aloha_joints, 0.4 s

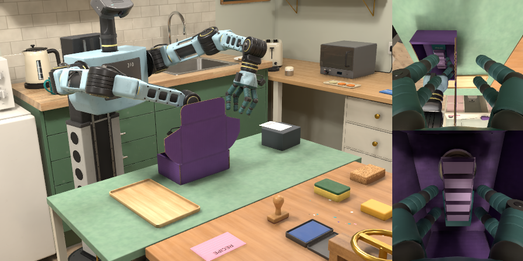R joints 99 14 -113 85 -79 71 81, 480 -22 47, 0 0 -100, -97 23 0, 52, tips 19 -34 131, 19 34 131, -19 34 131, -19 -34 131. L joints 113 21 -117 53 -42 84 12, 590 122 220, -8 -33 -94, 97 -23 0, 50, tips 19 33 131, 19 -33 131, -19 -33 131, -19 33 131. Torso joints 646. Base. Camera 1486 -1147 653, -62 72 -31, 76 65 -4
[1.966, 0.360, -2.050, 0.922, -0.739, 1.464, 0.209, 0.45, 0.019, 0.033, 0.131, 0.019, -0.033, 0.131, -0.019, -0.033, 0.131, -0.019, 0.033, 0.131, 1.723, 0.247, -1.965, 1.489, -1.387, 1.235, 1.417, 0.47, 0.019, -0.034, 0.131, 0.019, 0.034, 0.131, -0.019, 0.034, 0.131, -0.019, -0.034, 0.131, 0.646, 0.000, 0.000, 0.000]

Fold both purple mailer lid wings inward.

[1.967, 0.359, -2.050, 0.922, -0.739, 1.464, 0.210, 0.45, 0.019, 0.033, 0.131, 0.019, -0.033, 0.132, -0.019, -0.033, 0.132, -0.019, 0.033, 0.132, 1.918, 0.488, -1.885, 1.726, -1.276, 1.310, 1.397, 0.51, 0.019, -0.037, 0.130, 0.019, 0.036, 0.131, -0.019, 0.037, 0.131, -0.019, -0.037, 0.131, 0.646, 0.000, 0.000, 0.000]
